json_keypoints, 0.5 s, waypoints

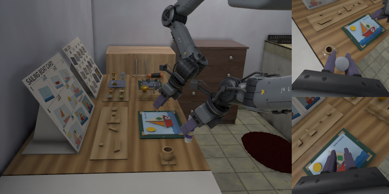R 292 -231 81, 45 -34 -82, -60 -80 0, 25. L 232 62 117, 46 -46 -76, -71 -70 0, 29. Base. Camera 423 813 508, -7 -93 -35, -100 6 2
{"right": {"points": [237.7, -189.7, 180.2, 305.5, -213.0, 81.4, 278.6, -248.7, 81.5]}, "left": {"points": [177.2, 117.4, 208.5, 214.6, 44.8, 117.3, 249.2, 79.1, 117.2]}, "base": [0.0, 0.0, 0.000]}

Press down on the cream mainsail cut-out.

{"right": {"points": [218.6, -273.2, 222.6, 291.2, -252.5, 121.2, 269.5, -329.2, 121.3]}, "left": {"points": [227.5, 110.1, 187.4, 282.6, 49.0, 98.3, 303.2, 78.0, 98.2]}, "base": [0.0, -0.1, 0.000]}
